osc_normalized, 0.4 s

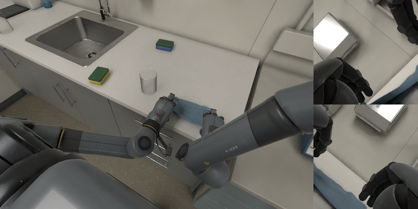R 493 40 30, 62 14 -77, 75 17 64, 23, tips 17 27 123, 25 67 125, 6 66 124, -13 40 66. L 495 188 32, 78 11 -61, -62 7 -78, 22, tips 17 -27 123, 25 -66 125, 6 -66 125, -13 -40 66. Camera 115 38 555, 53 31 -79, 50 -87 0

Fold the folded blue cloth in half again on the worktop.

[-0.116, -0.008, 0.123, -0.007, 0.012, 0.000, 0.53, 0.000, 0.000, 0.000, 0.000, 0.000, 0.000, 0.000, 0.000, 0.000, 0.000, 0.000, 0.000, -0.123, 0.007, 0.122, 0.000, 0.000, 0.000, 0.54, 0.000, 0.000, 0.000, 0.000, 0.000, 0.000, 0.000, 0.000, 0.000, 0.000, 0.000, 0.000]
